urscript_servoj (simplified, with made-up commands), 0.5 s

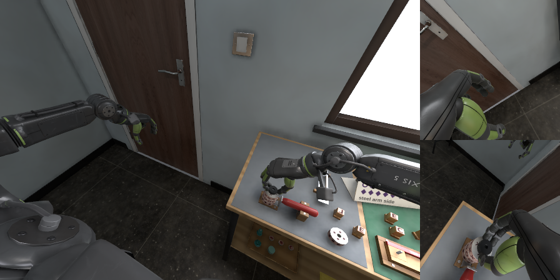R joints 94 31 -109 96 -68 40 146, 455 -18 79, 1 0 -100, 6 100 0, 21, tips 16 26 124, 24 64 125, 6 61 124, -10 43 56, -22 42 51. L joints 40 92 -49 98 85 -44 8, 449 509 105, 0 -1 -100, -100 1 0, 60, tips 15 -9 125, 24 -84 125, 6 -84 126, -10 -40 66, -22 -39 59. Torso joints 390. Base. Camera 97 39 563, 66 33 -67, 44 -90 0
right: servoj([1.6465, 0.5457, -1.9037, 1.6822, -1.1852, 0.6939, 2.5474])
right: rq_move(199)
right: set_thumb([0.016, 0.026, 0.124])
right: set_index([0.024, 0.064, 0.125])
right: set_middle([0.006, 0.061, 0.124])
right: set_ring([-0.010, 0.043, 0.056])
right: set_little([-0.022, 0.042, 0.051])
left: servoj([0.6975, 1.5984, -0.8620, 1.7022, 1.4862, -0.7605, 0.1475])
left: rq_move(95)
left: set_thumb([0.015, -0.009, 0.125])
left: set_index([0.024, -0.084, 0.125])
left: set_middle([0.006, -0.084, 0.126])
left: set_ring([-0.010, -0.040, 0.066])
left: set_little([-0.022, -0.039, 0.059])
set_torso([0.390])
set_base([0.000, 0.000, 0.0000])

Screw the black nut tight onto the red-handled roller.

right: servoj([1.5030, 0.2957, -1.7010, 1.2093, -0.9280, 1.4039, 1.5150])
right: rq_move(163)
right: set_thumb([0.015, 0.022, 0.124])
right: set_index([0.024, 0.072, 0.126])
right: set_middle([0.006, 0.071, 0.126])
right: set_ring([-0.010, 0.041, 0.063])
right: set_little([-0.021, 0.039, 0.058])
left: servoj([0.6973, 1.5995, -0.8625, 1.7026, 1.4874, -0.7593, 0.1470])
left: set_thumb([0.015, -0.009, 0.124])
left: set_index([0.024, -0.085, 0.125])
left: set_middle([0.006, -0.085, 0.126])
left: set_little([-0.021, -0.039, 0.059])
set_base([0.000, 0.000, 0.0003])
